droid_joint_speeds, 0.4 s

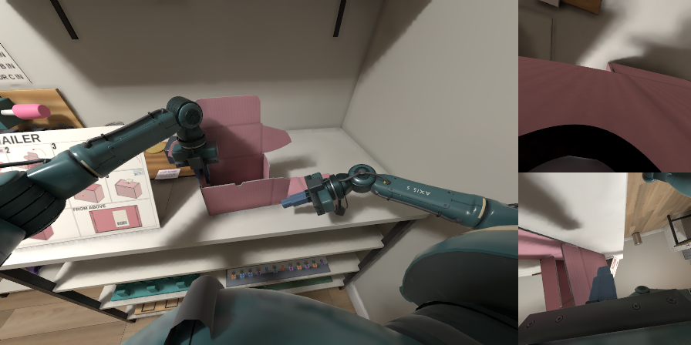R joints 21 72 -39 114 -53 43 -72, 398 -184 889, 21 87 -44, -97 24 1, 0. L joints 81 13 -76 73 79 -99 54, 525 38 925, 0 0 -100, -7 -100 0, 9. Torso joints 355. Base. Head -15 41. Camera 110 -22 1290, 72 -20 -66, -27 -96 0

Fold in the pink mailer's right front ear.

[0.24, -0.52, -0.02, -0.83, 0.13, 0.70, -0.53, 1.00, 0.00, 0.00, 0.00, 0.00, 0.00, 0.00, 0.00, 1.00, 0.000, 0.000, 0.000, 0.000, 0.00, 0.00]
